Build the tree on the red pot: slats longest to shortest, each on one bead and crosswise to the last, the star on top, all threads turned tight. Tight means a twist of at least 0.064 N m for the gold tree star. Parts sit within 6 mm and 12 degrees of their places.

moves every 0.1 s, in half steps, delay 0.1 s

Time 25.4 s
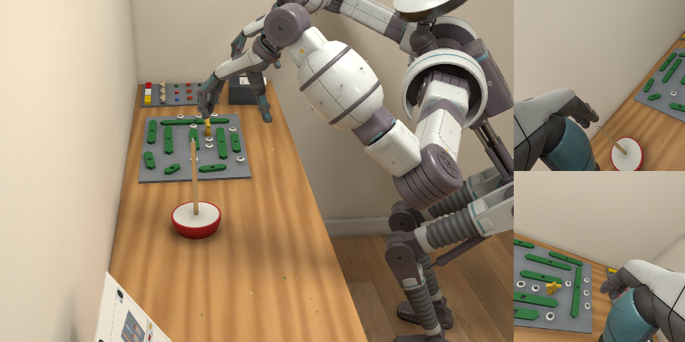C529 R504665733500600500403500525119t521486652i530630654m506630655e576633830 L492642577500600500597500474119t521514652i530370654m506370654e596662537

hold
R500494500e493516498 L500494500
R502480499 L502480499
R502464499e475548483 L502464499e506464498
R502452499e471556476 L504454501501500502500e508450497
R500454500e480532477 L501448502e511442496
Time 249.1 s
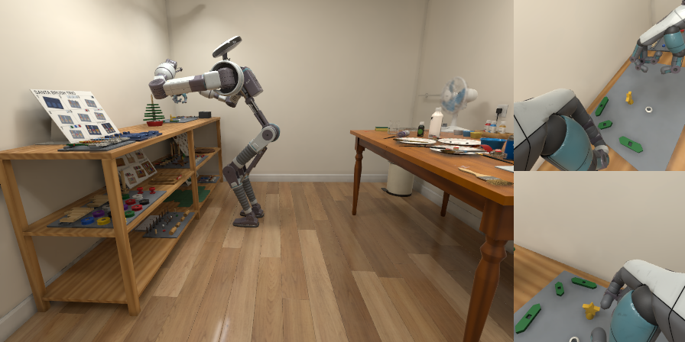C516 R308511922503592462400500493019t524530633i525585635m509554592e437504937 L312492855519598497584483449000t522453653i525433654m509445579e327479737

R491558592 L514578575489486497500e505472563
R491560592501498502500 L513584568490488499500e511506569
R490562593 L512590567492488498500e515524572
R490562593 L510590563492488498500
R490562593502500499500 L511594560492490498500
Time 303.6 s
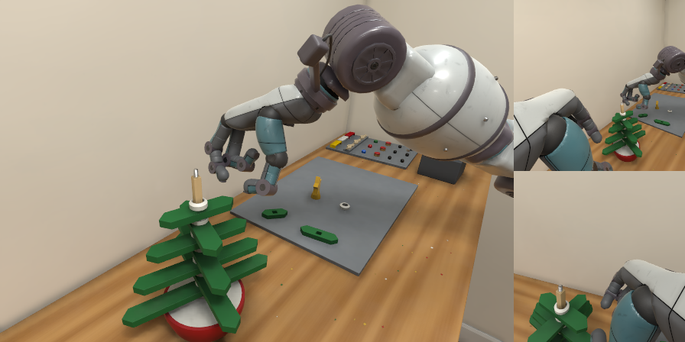C526 R497558352472593474431500572020t524530633i525586635m509555592e633559370 L472527265532587537537525410019t522470653i523415654m509445593e478520113

R547536527501538498500
R547536527501538498500m500500501
R547538527501536498500
R547538527501536498500
R547540527501538498500e530514497
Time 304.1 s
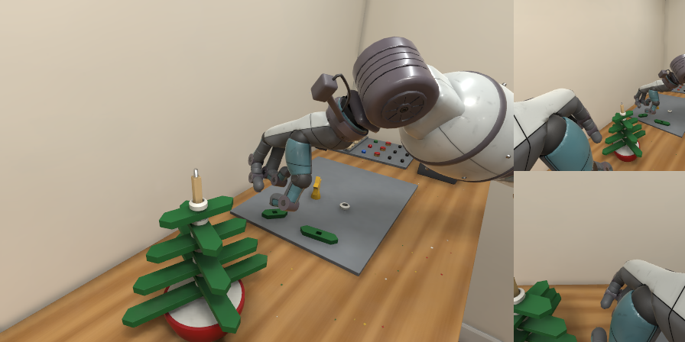C526 R508567359466593484457500590019t524531633i525586635m509555593e641563370 L472527265532587537537525410019t522470653i523415654m509445593e478520113

R545542527501538498500e526514497
R547544527501538498500e524516496
R545544527501538498500
R545542527501538498500
R545544527501536498500
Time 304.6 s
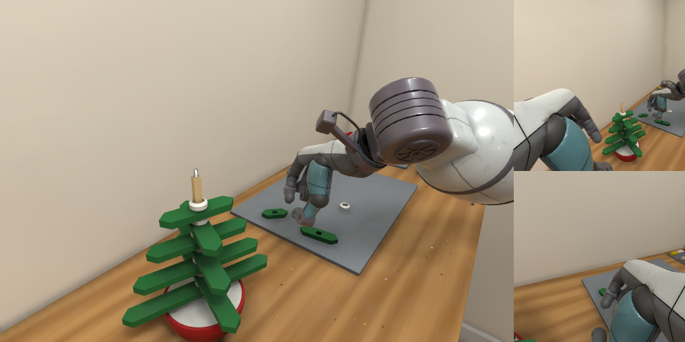C526 R522579368462592498494500600019t524531633i525586635m509555593e649569368 L472527265531587537537525410019t522470653i523415654m509445593e478520113

R547544527501538498500
R547546527501538498500e513518491
R544546528501538498500e511516492
R544546528501538498500
R543546526499536497500
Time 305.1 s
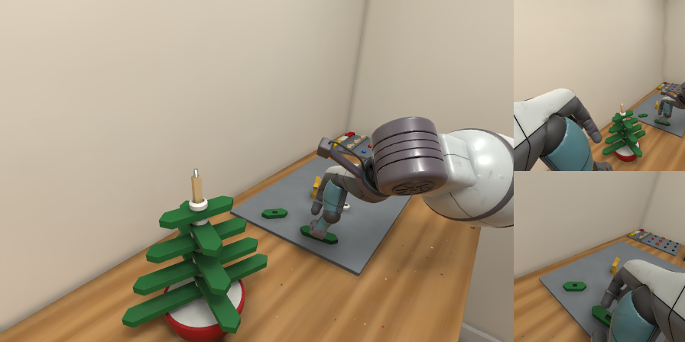C526 R533590375463592509525500597019t524531633i525586635m509555593e653574366 L472527265531587537537525410019t522470653i523415654m509445593e478520113

R541542525499536497500
R534534521501530498500
R523526516501522498500e502508496
R512514508
R504506502501504498500
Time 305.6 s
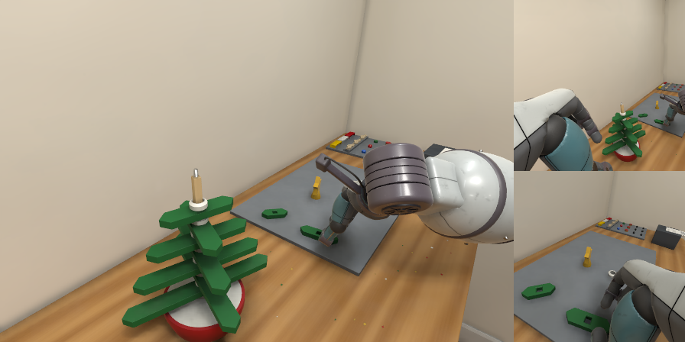C526 R542599381467593518550501587019t524531633i525586635m509555593e656579363 L472527265531587537537525410019t522470653i523415654m509445593e478520113

hold
hold
R488512510t500501500i500498500
R477524520t500504500i500495500
R475530519
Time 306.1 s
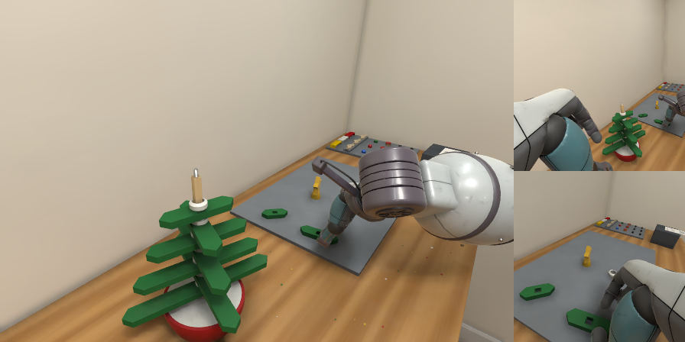C526 R541601383467593519550500587018t524531633i525585635m509555593e655579363 L472527265531587537537525410019t522470653i523415654m509445593e478520113

R480526513502500501500t500504500i500495500
R490516506i500495500
Ri500495500
Rt500497500i500499500
R500502500t501501499i501498499m500500498
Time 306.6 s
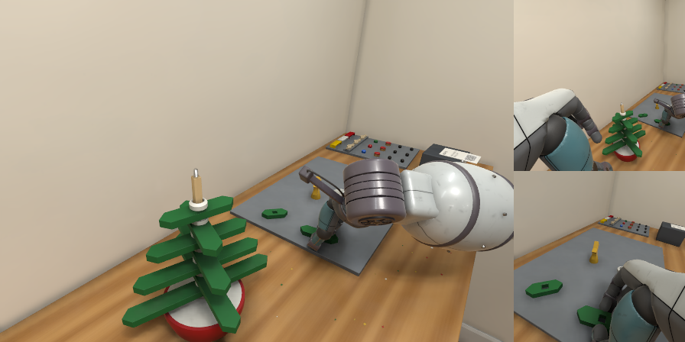C526 R538605385467593519550500587011t524535633i526578636m509555593e652581362 L472527265531587537537525410019t522470653i523415654m509445593e478520113

R500502500t501505498i501496498m500499496
Rt501507497i501494497
Rm500500496
R500496500t501507498i501493497m500500496
R496476498500498500500m500500496
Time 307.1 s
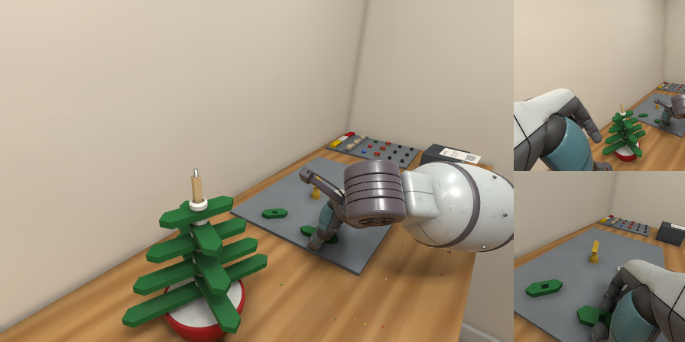C526 R538605385467593519550500587009t524536632i526578635m509554587e652581362 L472527265531587537537525410019t522470653i523415654m509445593e478520113

R494454495500492500500m500500496e496476513
R486448488500480500500m500500496e503468517
R478454485500468500500
R475462483498462499500t500507498m500500496
R473462482498462499500
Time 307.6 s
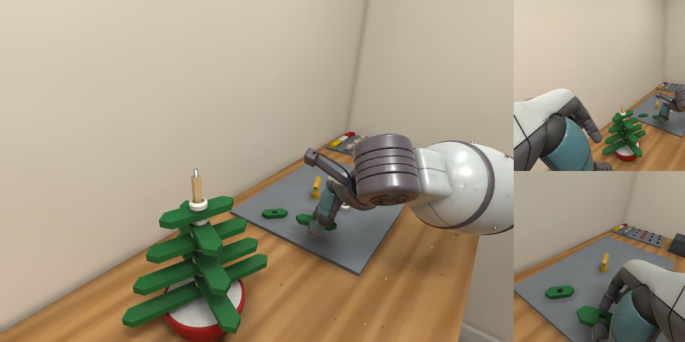C526 R533594382465593512531499595009t524536633i526578635m509554582e653575366 L472527265531587537537525410019t522470653i523415654m509445593e478520113

R471462481499462502500
R471464481499460502500m500502498e517474511
R473464482499460502500e517474511
R473462482499460502500e513478509
R473464482499462502500e509478509
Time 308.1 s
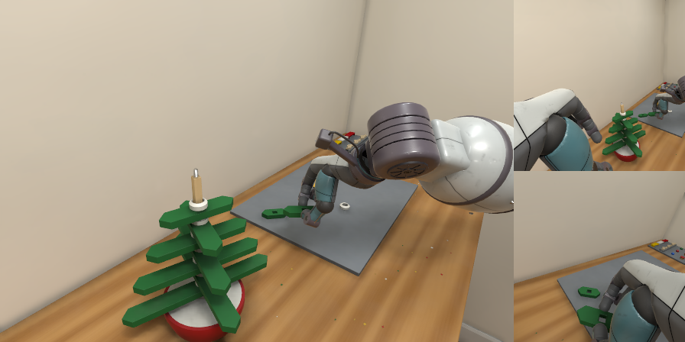C526 R525584376463593499495499600010t524536633i526578635m509556578e656569368 L472527265532587537537525410019t522470653i523415654m509445593e478520113

R471462481499462502500
R471462481497460501500
R471462481497460501500
R472462484499462502500
R470464483499462502500
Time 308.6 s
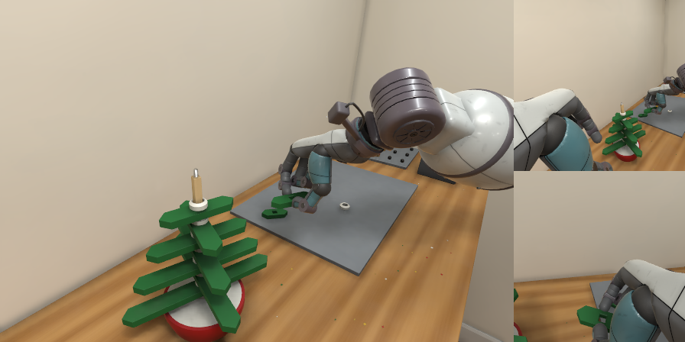C526 R518575371465593487464500593010t524536633i526578635m509556578e655564370 L472527265531587537537525410019t522470653i523415654m509445593e478520113

R471464481499460502500
R471464481497460501500e488478507
R470464483497462501500e483478507
R469462482499462502500e475480506
R468464480499462502500
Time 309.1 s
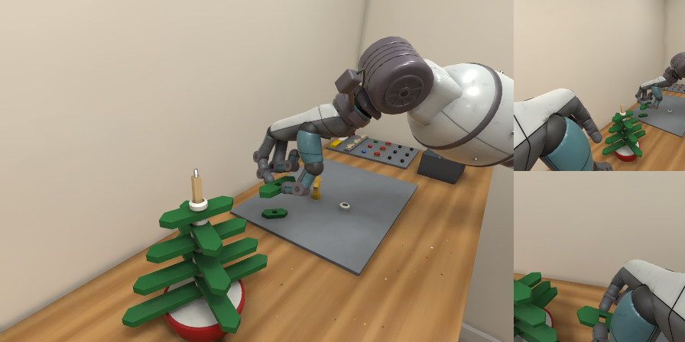C526 R511565365472593475433500575010t524536633i526578635m509556578e651559372 L472527265531587537537525410019t522470653i523415654m509445593e478520113

R469462481499462502500
R469464481497460501500
R469464481497460501500
R469466481498462499500
R468468480500462500500
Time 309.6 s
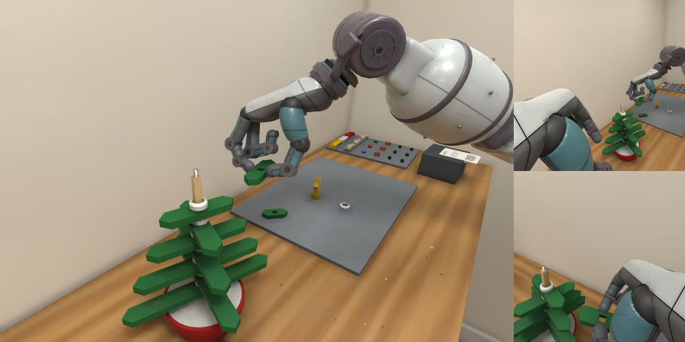C526 R502554359484593466409500542010t524536633i526578635m509556578e639554373 L472527265531587537537525410019t522470653i523415654m509445593e478520113

R466468479499462502500
R468470480499462502500
R469468478500462500500
R467472477498462499500
R467474477498462499500
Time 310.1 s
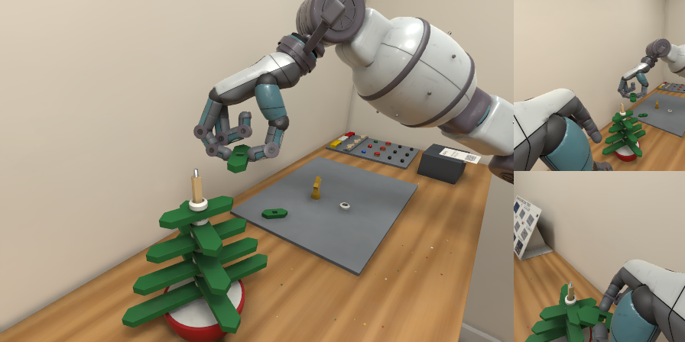C526 R495547354496593463401500511010t524536633i526578635m509556578e626551371 L472527265531587537537525410019t522470653i523415654m509445593e478520113

R467476477500462500500
R465476476500464500500e433472483
R465480476500464500500e432472480
R466484474500462500500e427472475
R464488473500462500500
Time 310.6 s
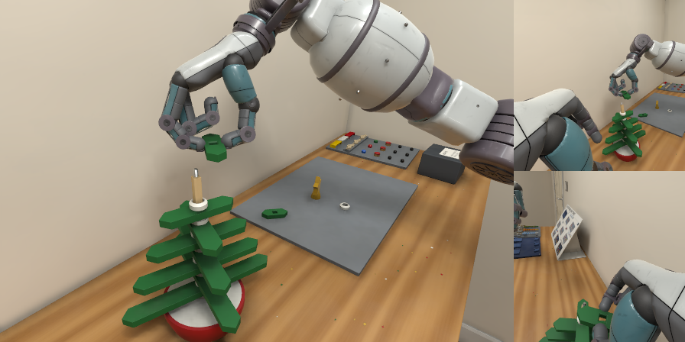C526 R485541347510593464404500472010t524536633i526578635m509556578e603543366 L472527265531587537537525410019t522470653i523415654m509445593e478520113

R464492473500462500500
R464500473500464500500
R469506476500470500500
R478508482501480498500
R488506492501490498500
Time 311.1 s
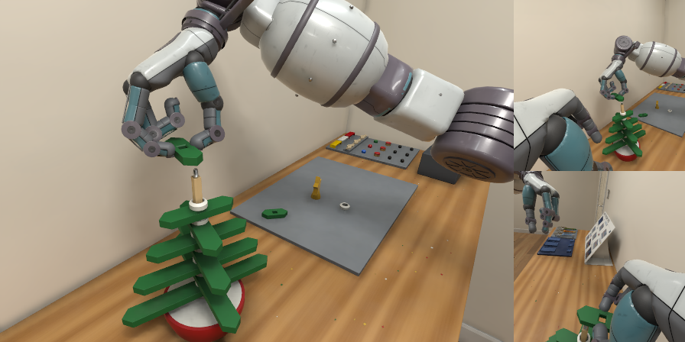C526 R477541341520592468416500446010t524536633i526578635m509556578e586538357 L472528265531587537537525410019t522470653i523415654m509445593e478519113

hold
hold
hold
R515502492500502500500
R529508485500504500500
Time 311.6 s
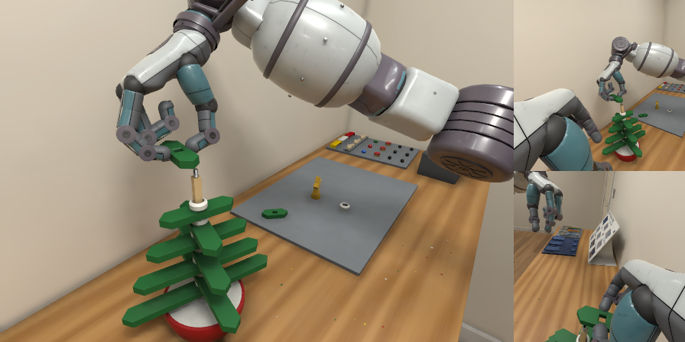C526 R477541340521593468417500445010t524536633i526578635m509556578e585537357 L472527265531587537537525410019t522470653i523415654m509445593e478519113

R531516486500506500500
R525520490
R513520495
R504520497
R498524499e510510503
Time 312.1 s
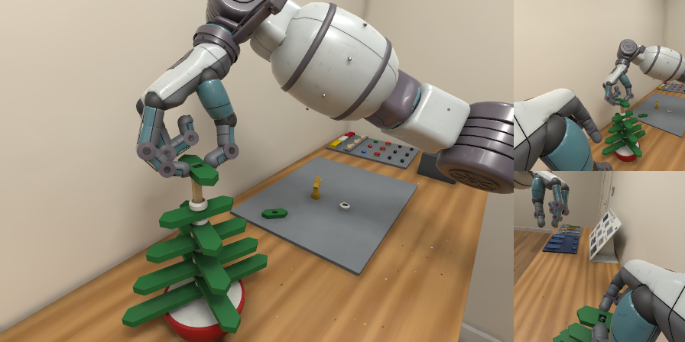C526 R483546337520593468415500447010t524536633i526578635m509556578e593545360 L472527265531587537537525410019t522470653i523415654m509445593e478519113

R500532500
R501538503
R501536503
R502524501
R502510501
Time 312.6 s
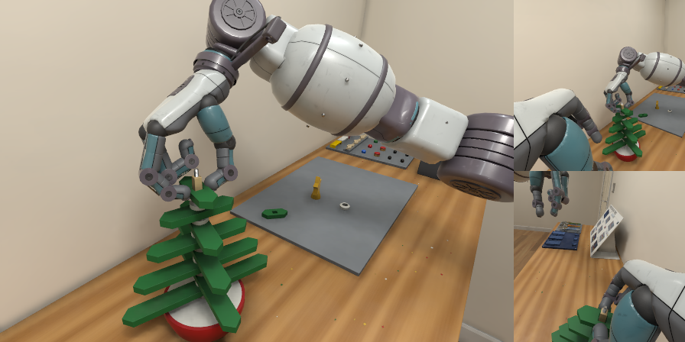C526 R483554337520592468415500447010t524537633i526578635m509556578e594548360 L472527265531587537537525410019t522470653i523415654m509445593e478520113

hold
hold
R500504500t501503499i501496499
R500506500t501500500i500499500
Rt500499500i500501500
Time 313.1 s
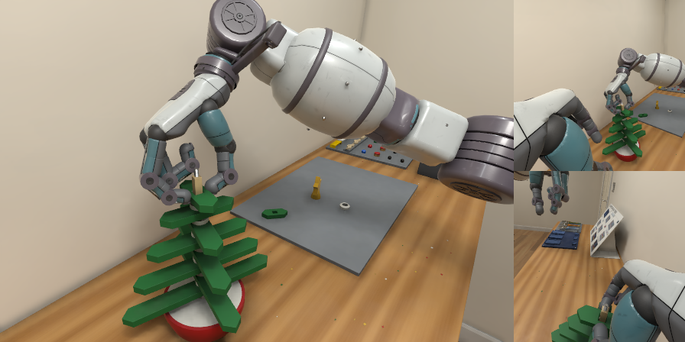C526 R483554337520593468415500447010t524537633i526578635m509556578e595549360 L472527265531587537537525410019t522470653i523415654m509445593e478520113

R500498504
R490486520500502500500t500499500i500501500
R484480541500504500500t500498500
R509490563500514500500t500495500i499505499m500500501
R542508574500524500500t500496500m500499506e566508533
